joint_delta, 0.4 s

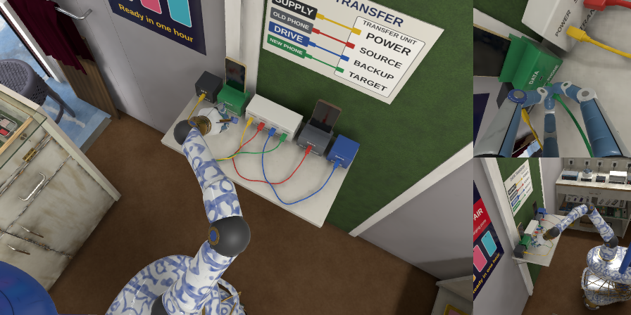R joints 25 39 73 96 92 -54 78, 663 180 42, 74 -1 -67, -67 0 -74, 4, tips 0 -6 143, 11 2 145, -13 2 146. Torso joints 339. Base. Camera 127 -157 1089, 37 19 -91, 48 -88 1

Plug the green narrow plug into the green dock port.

R480497475505452503551496t500503498i486497493m515497493 B500500500
